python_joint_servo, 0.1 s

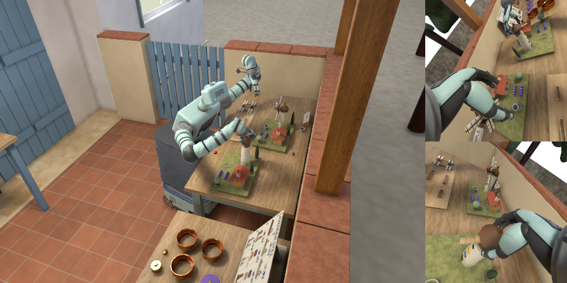R joints 113 71 -49 92 152 -100 26, 559 -135 198, -21 10 -97, 43 90 0, 47, tips 12 10 105, 20 69 105, 5 69 105. L joints 126 95 -32 117 165 -127 81, 404 229 299, -1 1 -100, -85 52 1, 62, tips 12 -2 105, 20 -77 105, 5 -77 106. Torso joints 50. Base. Camera 1211 -1339 1231, -47 64 -60, 82 57 -4
right.servo_j([1.967, 1.244, -0.860, 1.609, 2.650, -1.741, 0.457])
right.gripper.move(0.047)
right.move_thumb(0.012, 0.010, 0.105)
right.move_index(0.020, 0.069, 0.105)
right.move_middle(0.005, 0.069, 0.105)
left.servo_j([2.191, 1.657, -0.561, 2.044, 2.872, -2.208, 1.414])
left.gripper.move(0.062)
left.move_thumb(0.012, -0.002, 0.105)
left.move_index(0.020, -0.077, 0.105)
left.move_middle(0.005, -0.077, 0.106)
torso.move(0.050)
base.move(0.000, 0.000, 0.000)

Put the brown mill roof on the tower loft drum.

right.servo_j([1.956, 1.249, -0.856, 1.613, 2.649, -1.728, 0.458])
right.gripper.move(0.032)
right.move_thumb(0.013, 0.031, 0.102)
right.move_index(0.019, 0.058, 0.104)
right.move_middle(0.006, 0.058, 0.103)
left.move_index(0.020, -0.076, 0.105)
